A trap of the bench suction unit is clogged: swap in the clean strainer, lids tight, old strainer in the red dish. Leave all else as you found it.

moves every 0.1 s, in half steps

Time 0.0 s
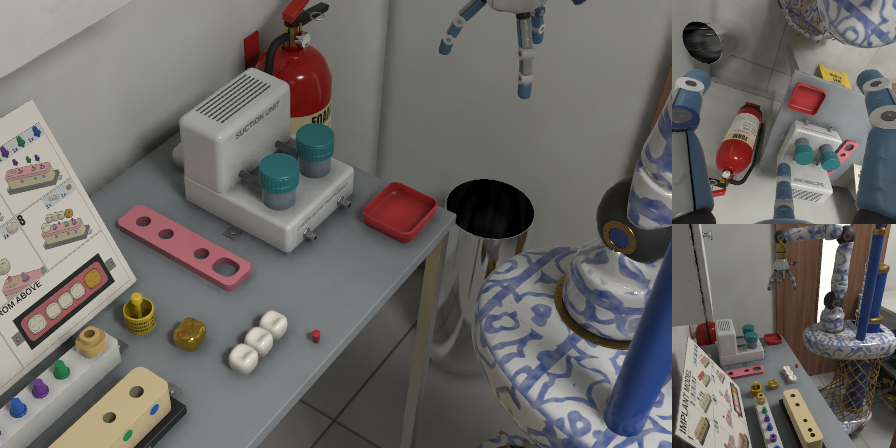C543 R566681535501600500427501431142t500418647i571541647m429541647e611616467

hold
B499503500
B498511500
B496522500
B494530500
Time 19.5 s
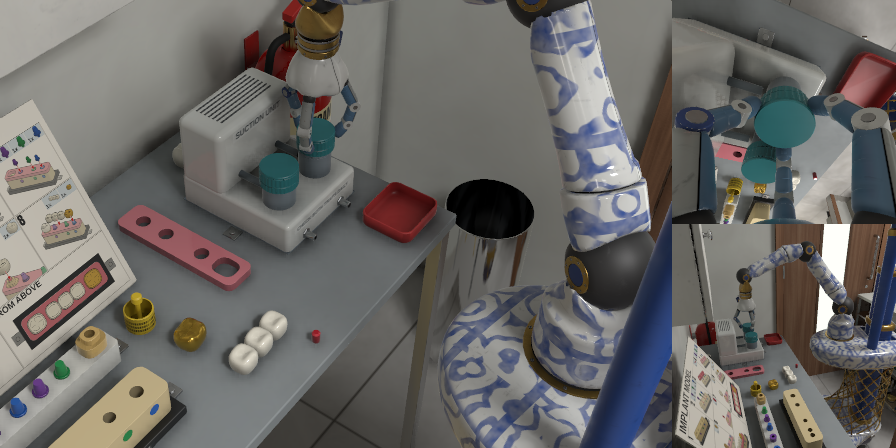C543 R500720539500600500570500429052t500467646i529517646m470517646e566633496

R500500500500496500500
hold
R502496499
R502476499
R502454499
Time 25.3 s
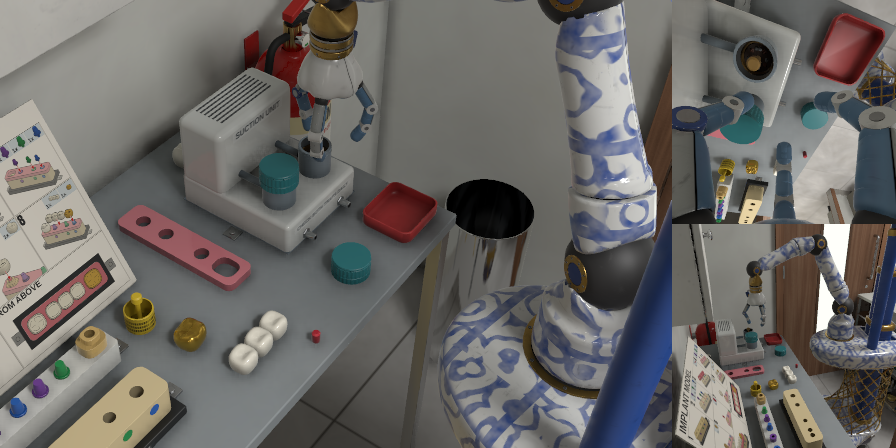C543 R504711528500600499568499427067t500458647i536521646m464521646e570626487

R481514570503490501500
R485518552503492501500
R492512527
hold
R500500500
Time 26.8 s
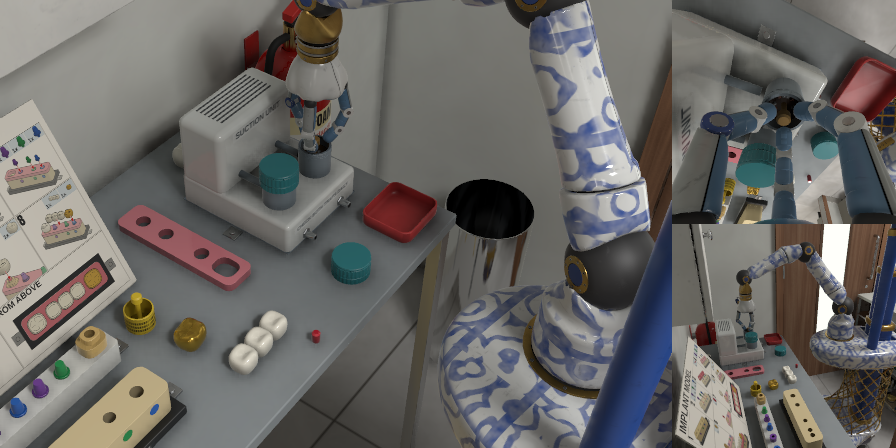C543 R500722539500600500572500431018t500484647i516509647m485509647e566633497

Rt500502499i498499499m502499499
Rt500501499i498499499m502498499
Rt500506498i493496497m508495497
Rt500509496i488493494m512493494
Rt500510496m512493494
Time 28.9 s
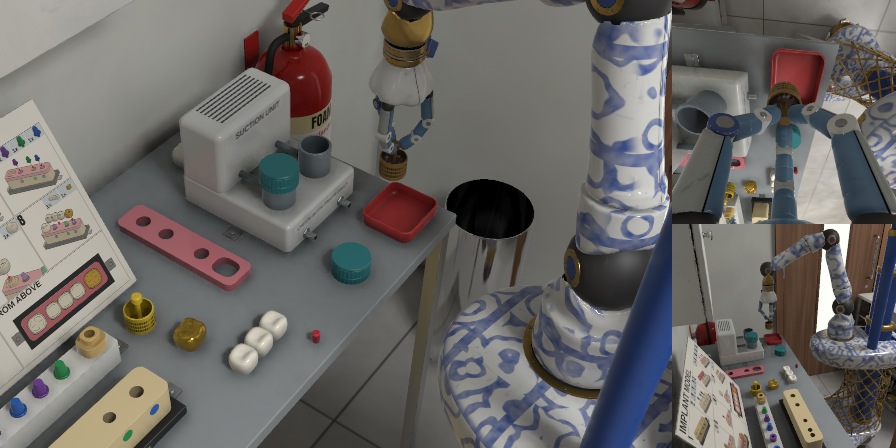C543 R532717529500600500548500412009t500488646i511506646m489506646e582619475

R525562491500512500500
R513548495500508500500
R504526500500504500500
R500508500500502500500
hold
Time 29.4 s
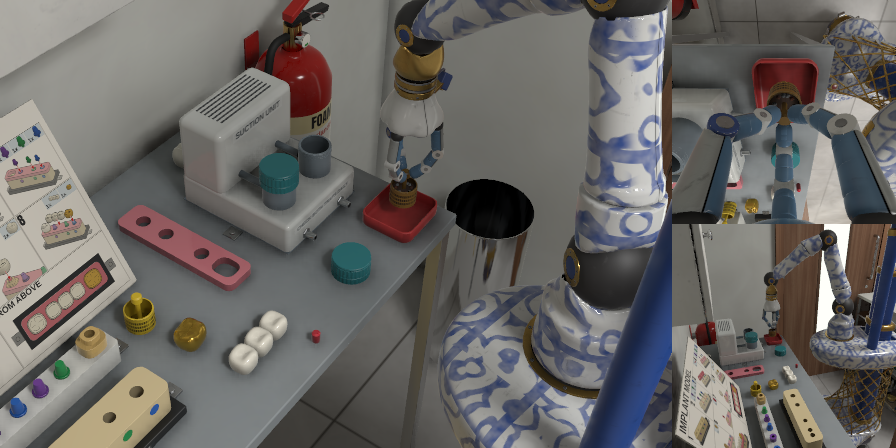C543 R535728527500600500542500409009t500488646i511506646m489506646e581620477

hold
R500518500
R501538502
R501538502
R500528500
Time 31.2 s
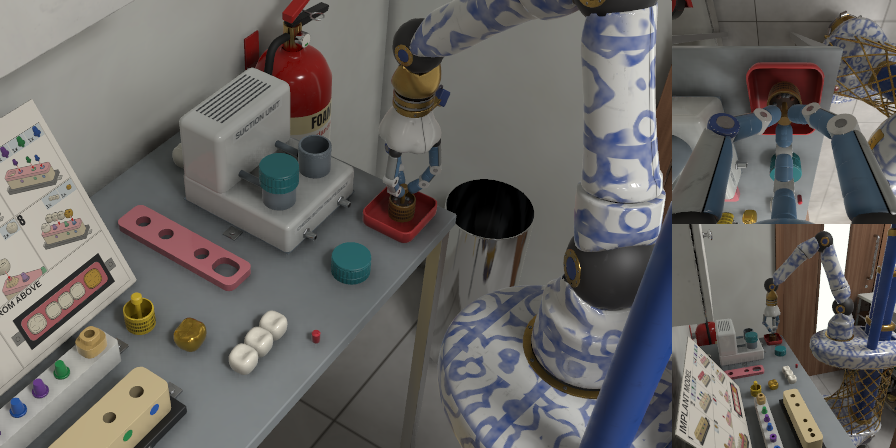C543 R535736527500600500542500409010t500488646i511507646m489507646e580622482

Rt500499500i501500500m499500500
R501502502500500500500t500498500i501501500m499501500
Rt500498500i502501500m498501500
R500498500t500498500i502501500m498501500
R499474498500496500500t500494500i506503500m494503500
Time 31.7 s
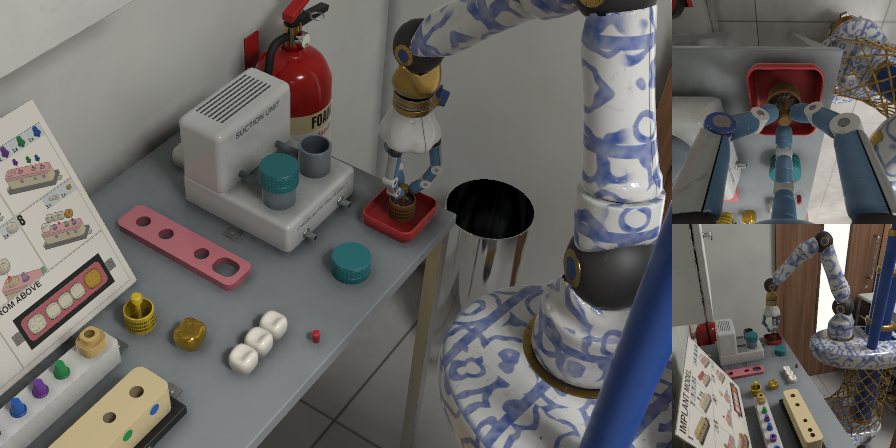C543 R535735527500600500542500409015t500485646i514508647m486508647e580622482

R495446496500494500500t500489500i510506500m490506500
R476428486500494500500t500484500i514508500m487508500
R455424472500492500500t500482500i516509500m484509500
R433436461499490498500t500483500i514508500m485509500
R420452453497490499500t500489500i510506500m490506500
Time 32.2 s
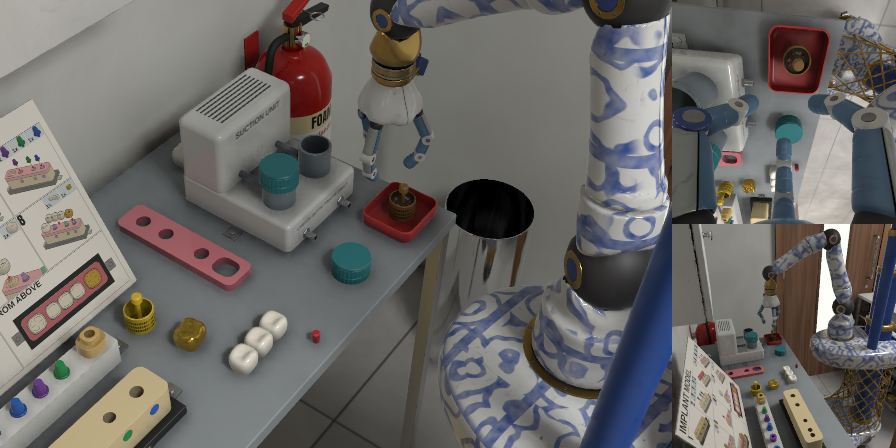C543 R526718522500600501548500412055t500464647i531517647m470518647e580619473

R413468449498492501500
R409478445500492500500
R408484443500490500500
R410490447498490501500
R410494447498492501500
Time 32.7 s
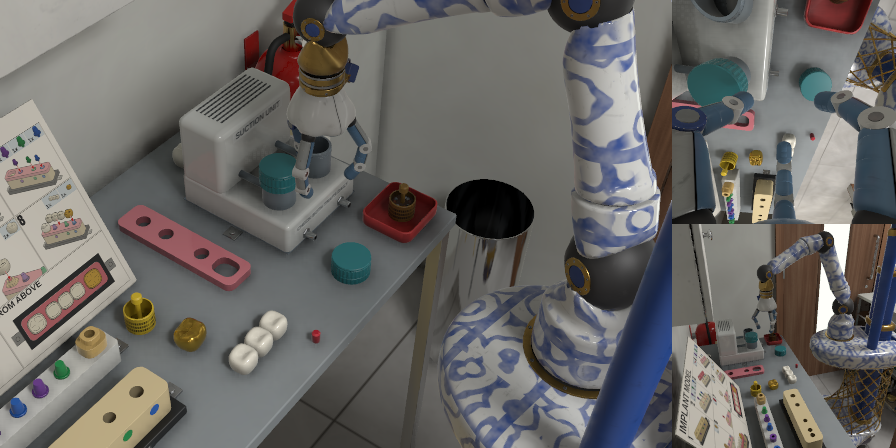C543 R502712507501600500556500417067t500458647i536521647m465521647e571621476

R409498445499492503500
R409502445499492503500
R409506445498490501500
R410510447501490502500
R409512445501492502500
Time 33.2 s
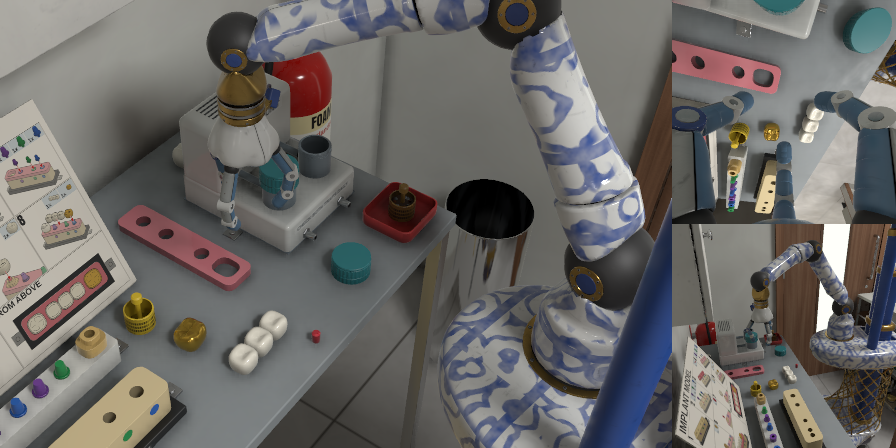C543 R476714492501600500563499422067t500458647i536521647m464521647e554630482

R411514446499492503500
R410520447499490503500
R411524448499490503500
R411528448501492502500
R421534454501492502500
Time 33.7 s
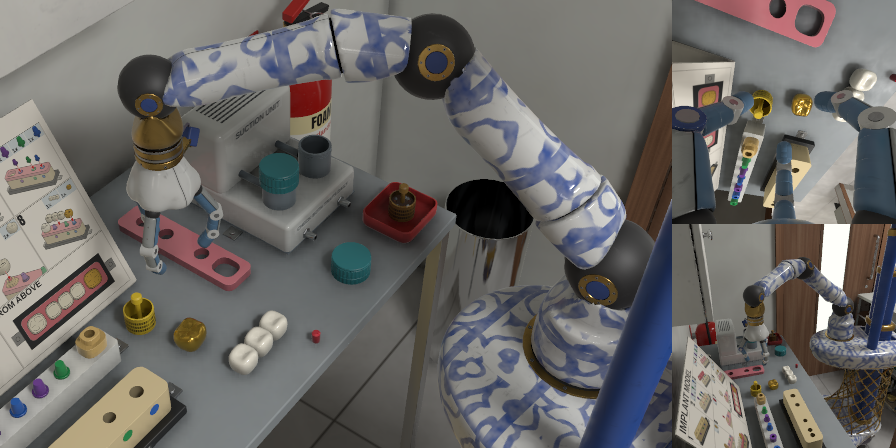C543 R450720476501600500569499428067t500458647i536521647m464521647e532645479

R432540459499492503500
R452542474499494503500
R469540485501496502500
R487524493
R496508497
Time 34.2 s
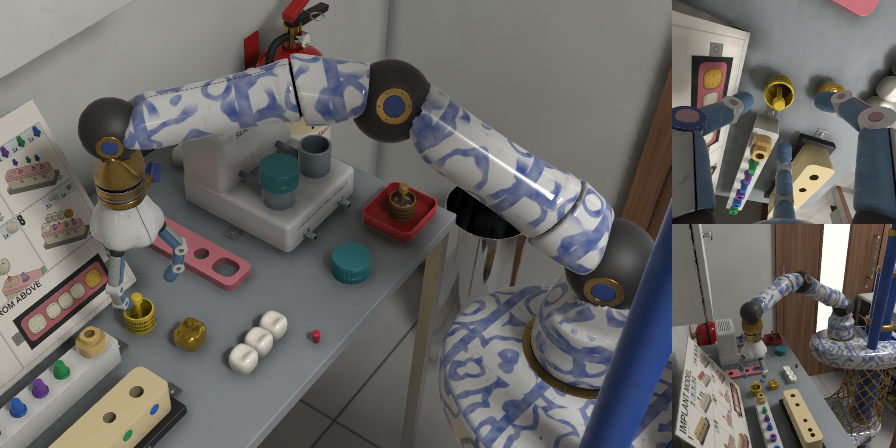C543 R440729470501600500572499431067t500458647i536521647m464521647e521657474

hold
hold
hold
R497512504t500503500i498499500m503498500
R495526507t500508500i493496500m507496500
R494530506t500512500i490494500m511494500
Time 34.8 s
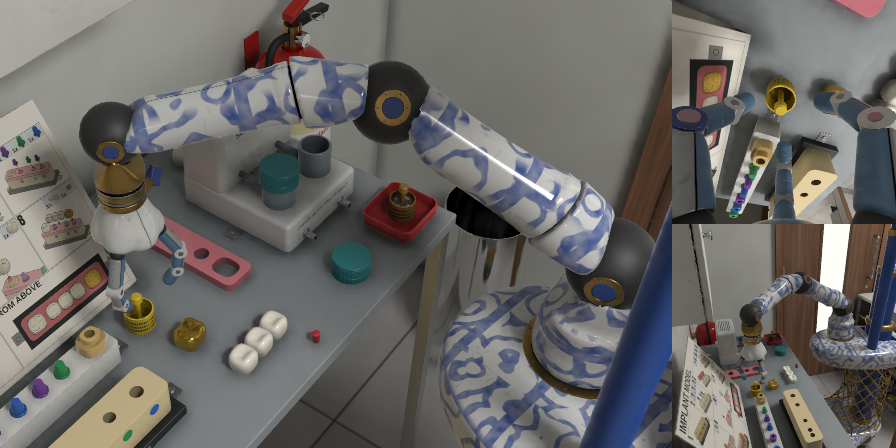C543 R440732471501600500572500431062t500461647i534520647m467519647e520659475

R496526505t500512500i490494500m511494500
R499520503t500512500i490494500m511494500
R501512502t500512500i490494500m511493500
R500504500t500512500i490494500m511493500
R500500500t500512500i489494500m510494500
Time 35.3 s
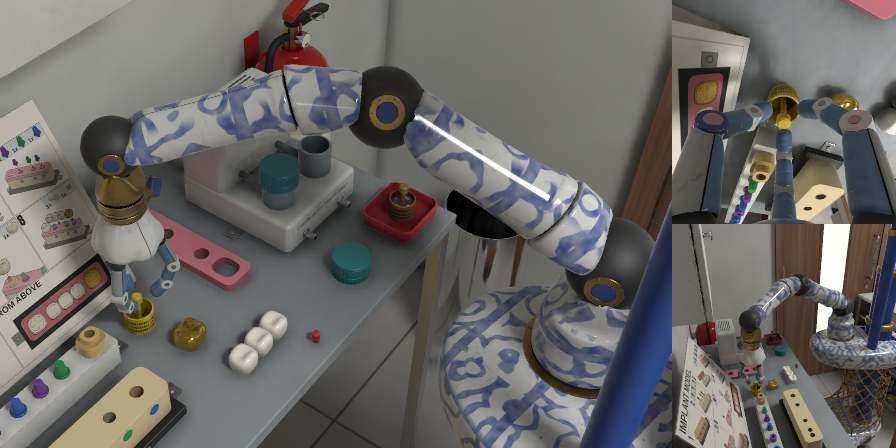C543 R439737471501600500572500431026t500480647i519511647m482510647e519660475

Rt500505500i493496500m505497500
Rt500504500i495497500m504498500
Rt500503499i497498498m504498498
Rt500508497i492495495m510494495
Rt500511494i487493492m514492491
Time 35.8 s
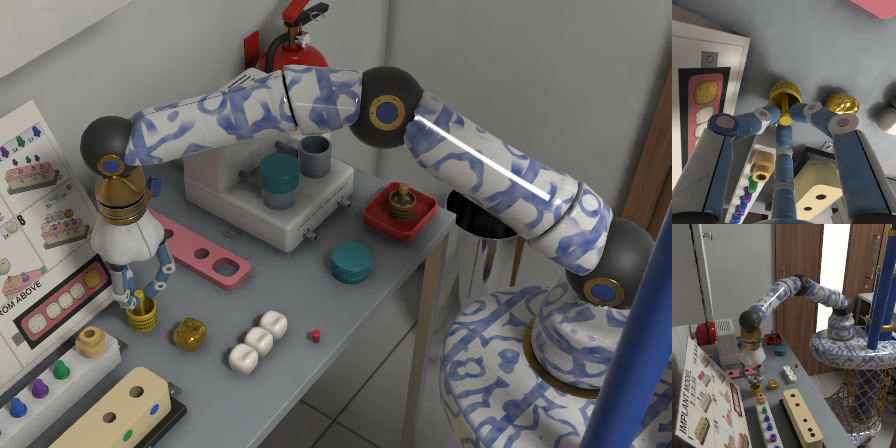C543 R439737471501600500572500431012t500487647i513507647m488507647e519660475

Rt500509495i489494494m512493493
R500500500t500508496m511494494
hold
R500494500t500509495i488494493m512493493
R501470502
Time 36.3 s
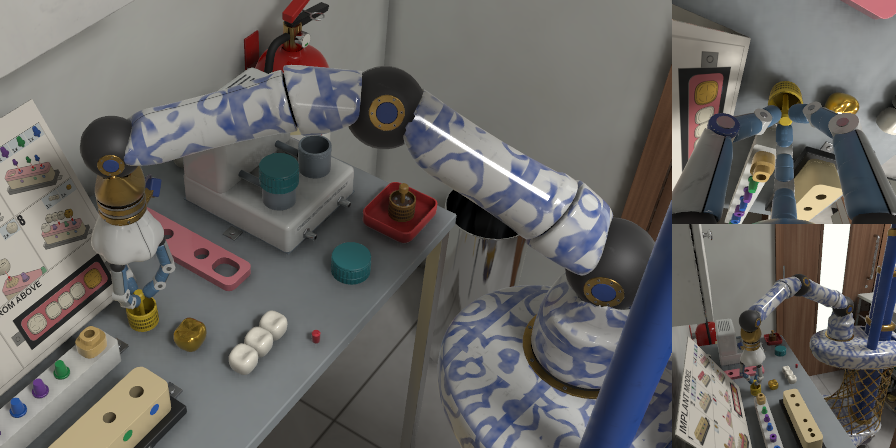C543 R439737471501600500572500431010t500488646i513507646m489507646e519660475

R507444508
R523426522m512492493
R537420539t500510495i487493493m513491492
R552428554i486493493m514491492
R559436563m514491491
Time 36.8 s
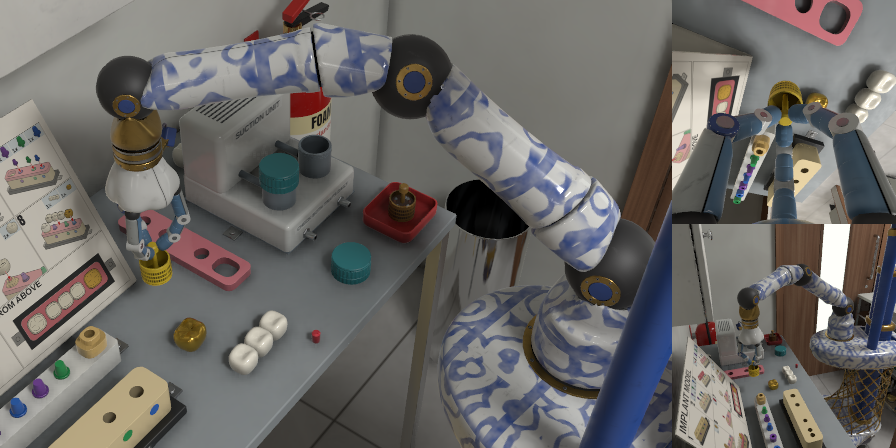C543 R445720478500600500572500431009t500488646i512507646m489506646e528650479

R562446569t500511495
R563452570
R566458571t500510495i487494493m513492492
R569462572
R569466576t500509495i488495494m512493493
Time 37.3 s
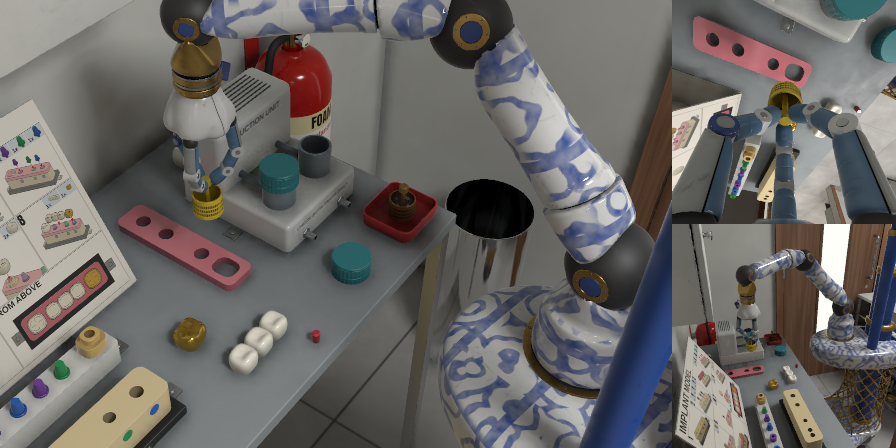C543 R462707497500600500572500431009t500488646i512507646m489506646e544638486

R570470578m511493493
R572474577i489495494
R571478575
R569484576
R570490578i487494493m512492492
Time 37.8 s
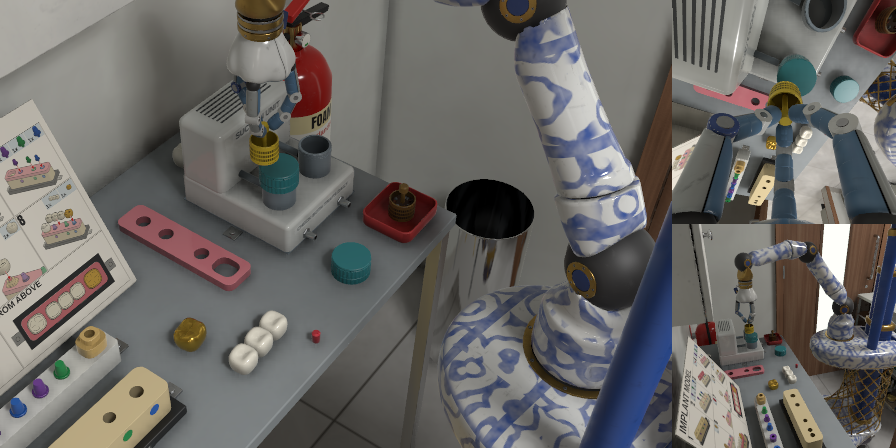C543 R483699520500600500572500431010t500488646i512507646m489506646e559632490

R570498578
R568506575
R557522563502502499500
R544536547t500510495i486493492m513492492
R523540526
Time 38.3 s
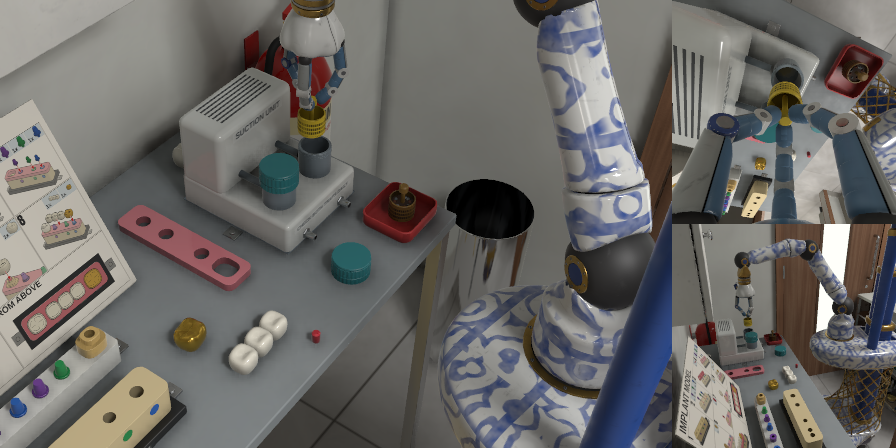C543 R499703538500600500571500430009t500488646i512507646m489506646e567631494

R510536510
R504520503
R500506500
hold
hold
hold
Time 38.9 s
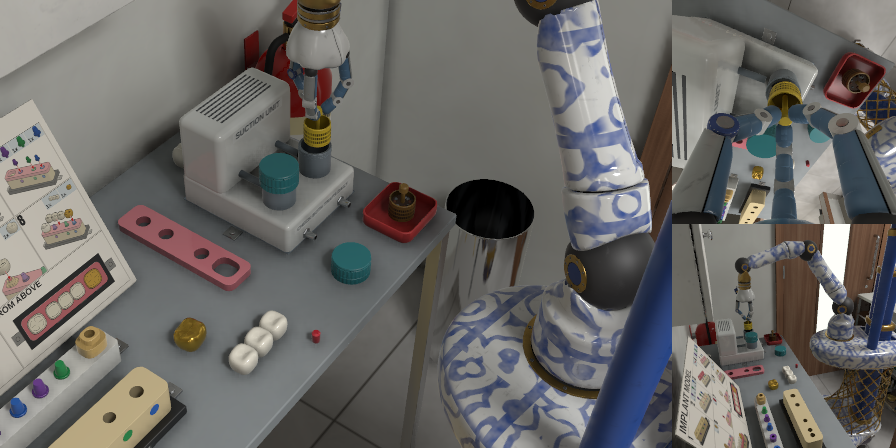C543 R501708540501600500571500430009t500488646i512507646m489506646e568632495

R497502499
R495506496
R495510496
R499510498
R500510500
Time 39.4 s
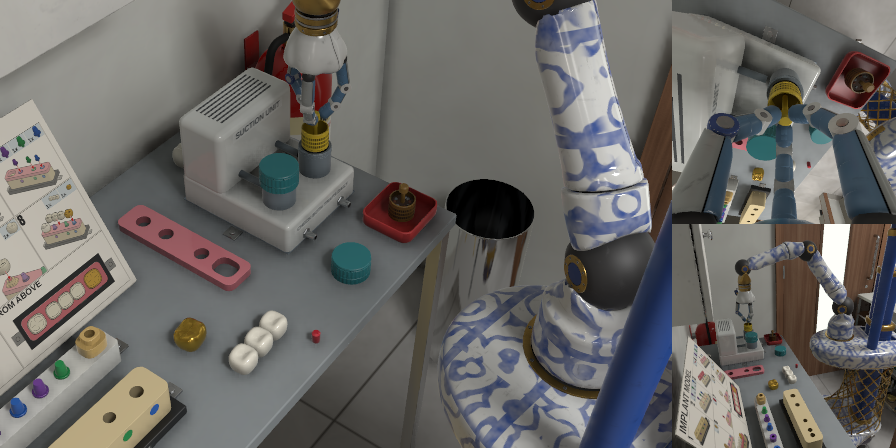C543 R500710539501600500571500430009t500488646i512507646m489506646e567632496

R500510500
R500508500
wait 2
R500500500
hold
R500508500
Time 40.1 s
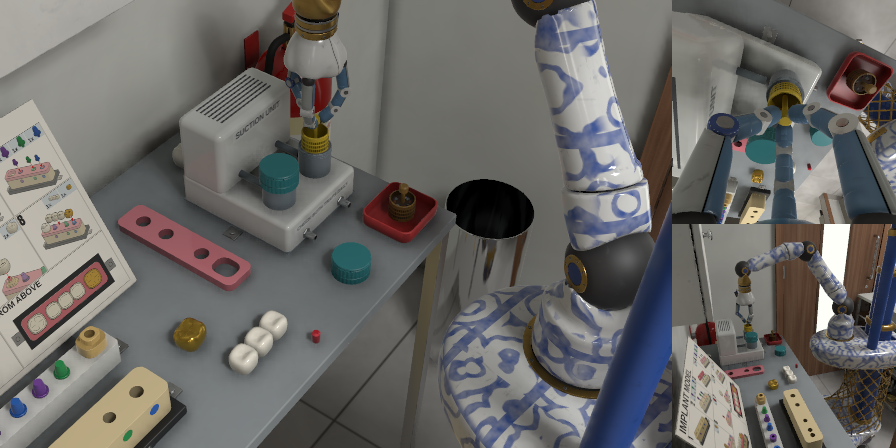C543 R500712539501600500571500430009t500488646i512507646m489506646e567632496

R501524502
R501534502
R503536501
R502532499
R500524500
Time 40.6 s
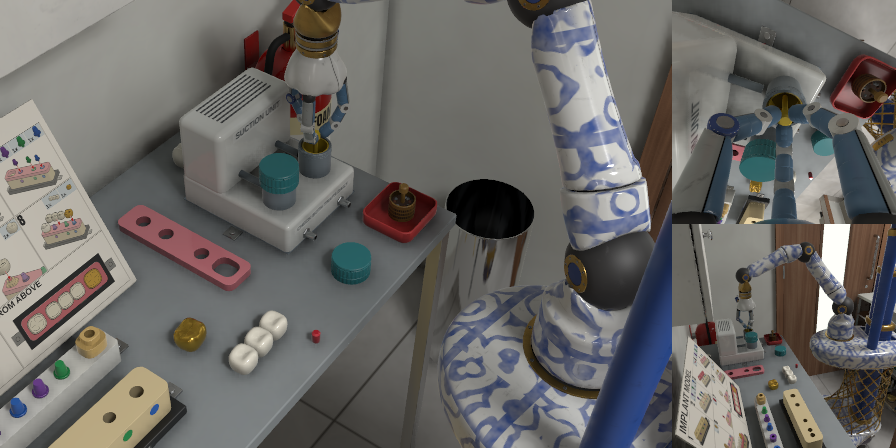C543 R500720539501600500571500430009t500488646i512507646m489506646e566634498

R500514500t501511494i486494492
R500506500
hold
hold
Rt500508496i489495494m511493494
R500500500500498500500t500503498i496498498m504498498
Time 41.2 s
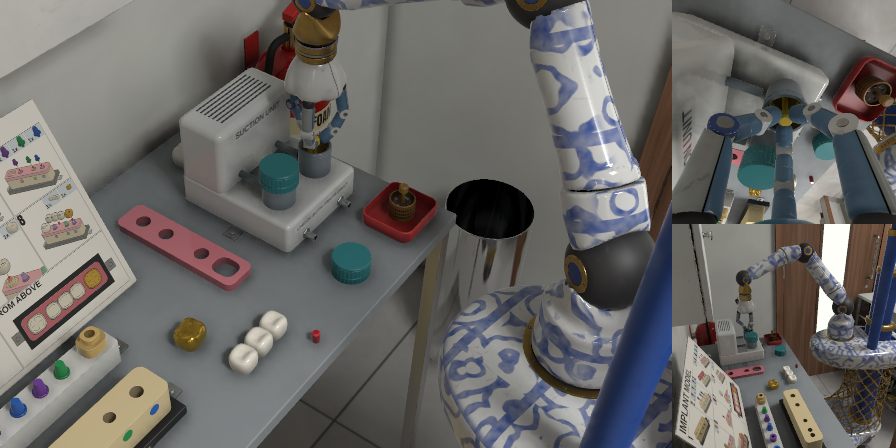C543 R500722539501600500571500430009t500488646i512507646m489506646e566634499

Rt500499500i501500500m499500500
Rt500499500i501501500m499501500
Rt500498500i501501500m498501500
R502496499t500498500i502501500
R502474499500504500500t500494500i505503500m495503500
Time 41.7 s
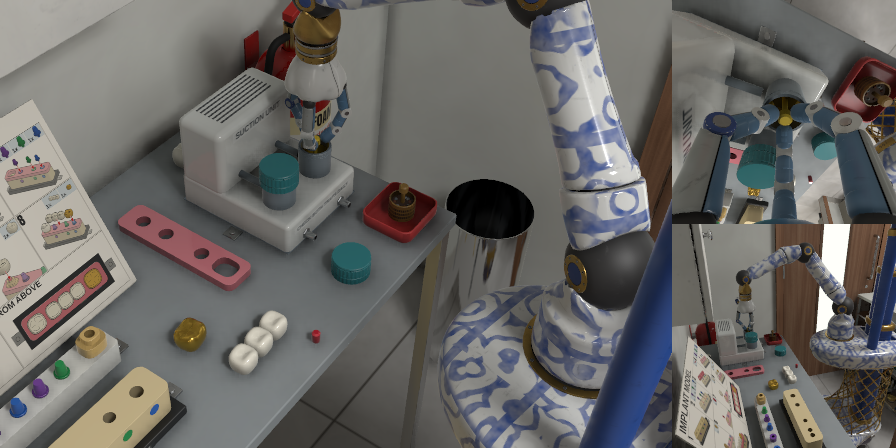C543 R500722539501600500572500431015t500486646i514508646m487508646e566634498

R502454492500508500500t500488500i510506500m490506500
R513450461500510500500t500483500i514508500m486508500
R524456430500514500500t500481500i516509500m483509500
R531474410500516500500t500482500i517509500m483509500
R531494406498516501500i511506500m488507500
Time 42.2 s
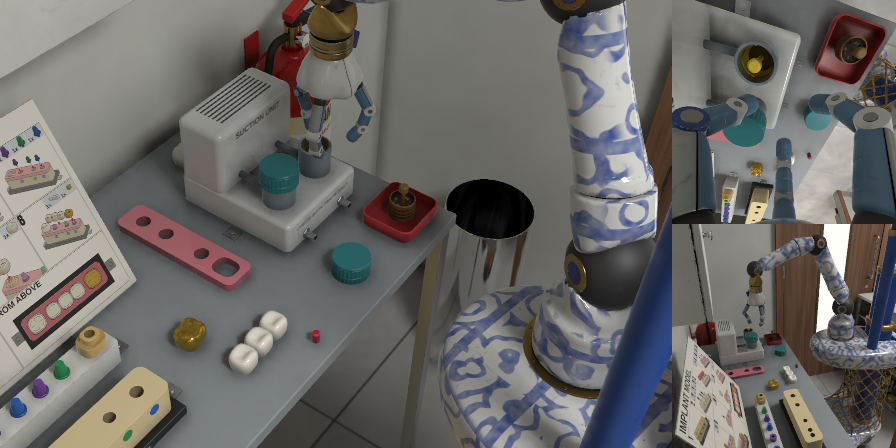C543 R505711526500600501564501423056t500463646i531518646m469518646e572625486

R532512408497516499500
R532528408499514498500m497502500
R528546417499514498500
R524562428497516499500
R520572448497516499500
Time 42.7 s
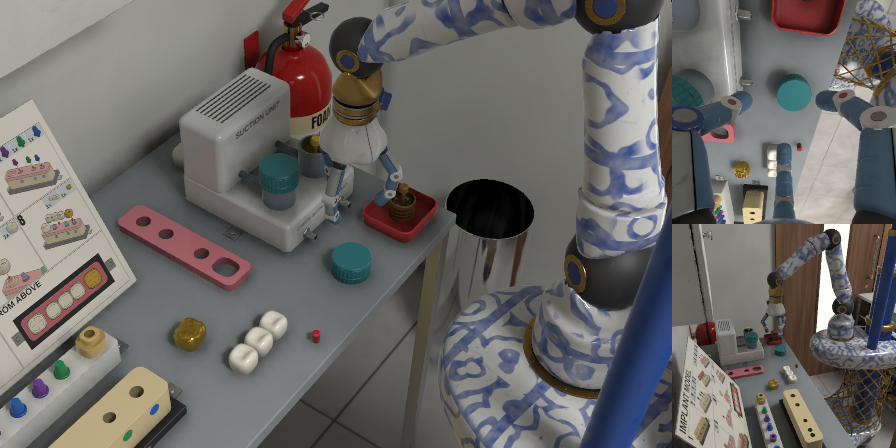C543 R512721503500600500552500415070t500457646i537521646m463522646e577619471

R513574466499514498500
R506564481500510500500
R502550492498508501500
R501528497
hold
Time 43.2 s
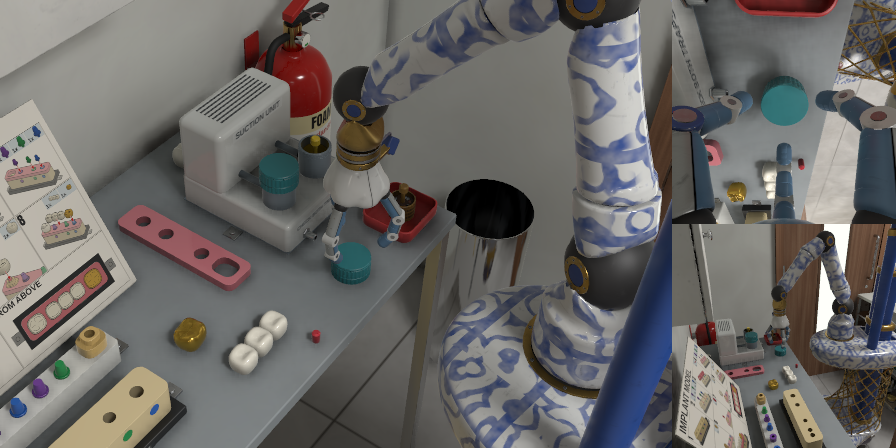C543 R514736498500600499544499410070t500457646i537521646m463522646e573621476

hold
hold
hold
hold
R500522500
R499546498
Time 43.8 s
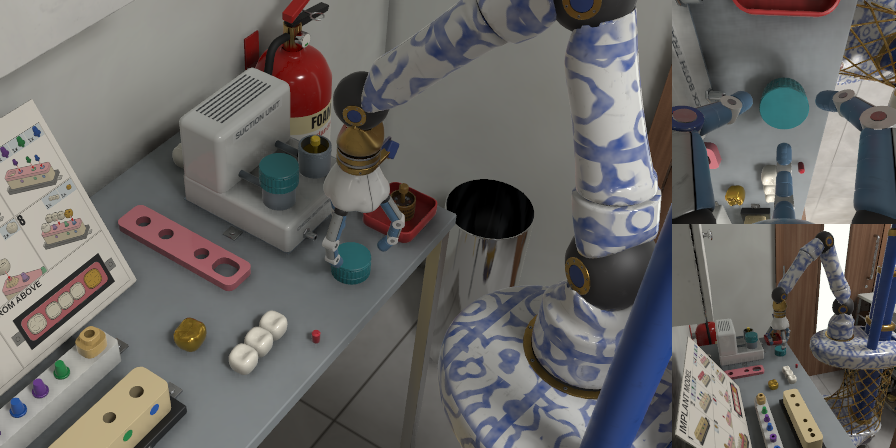C543 R514738498500600499544499410070t500457646i537521646m463522646e572622477

R499548498
R500538500
R500522500
hold
hold
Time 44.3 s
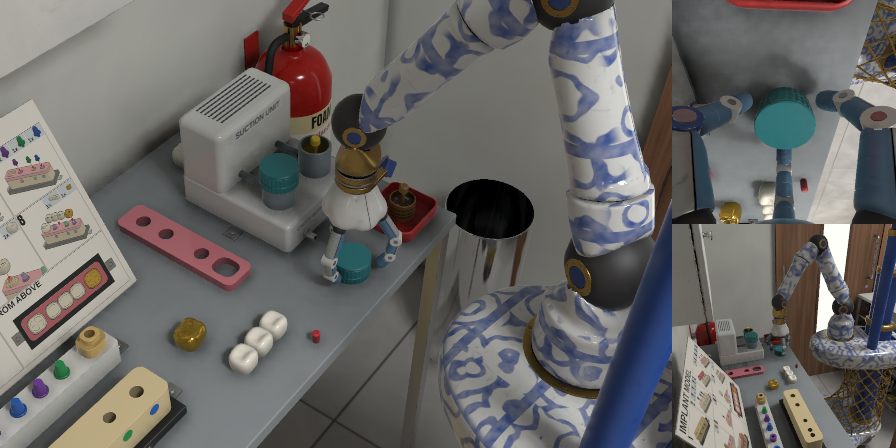C543 R514746497500600499544499410070t500457646i537521646m463522646e568624482

hold
Rt500502500i498499500m502499500
Rt500508500i493496500m507496500
Rt500502500i499500500m501499500
Rt500505500i493496499m507496499
Rt500501500i499499500m502499500
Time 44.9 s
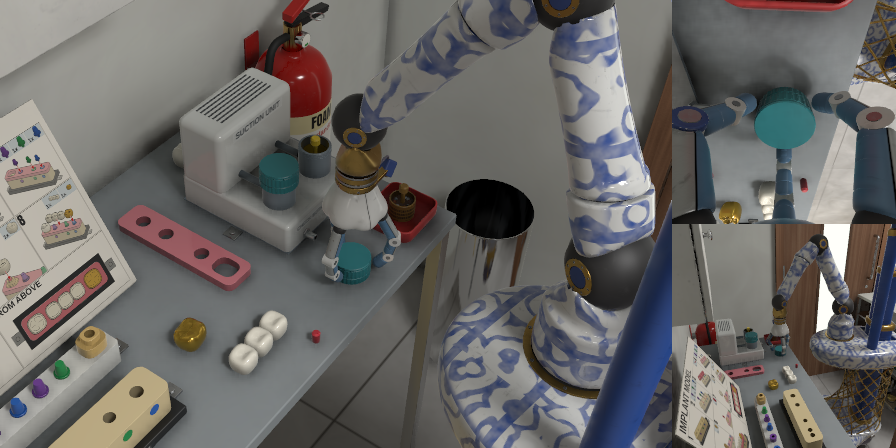C543 R514746497500600499544499410059t500462646i533519646m467519646e568624482

Rt500504500i496498500m504498500
Rt500504501i497498501m503498501
Rm504498500
Rt500502499i496498499m504498499
Rt500509497i488493496m513493496
R500496500t500515494i480489492m520488492
R500472500502496499500t500516495i479489492m521488492
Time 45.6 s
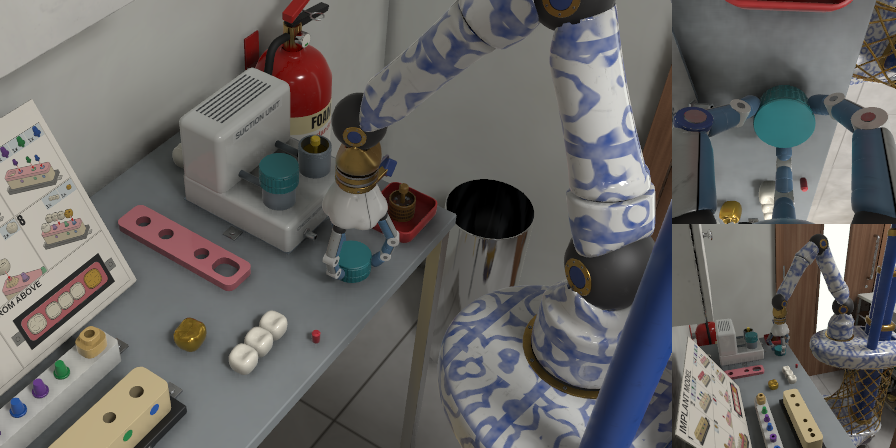C543 R514745497500600499545499410052t500466646i530517646m471517646e568624482

R501446502502492499500t500516495i479488492m521488491
R499424507500490500500
R494412519498488501500
R489412533500486500500
R485416547500486500500
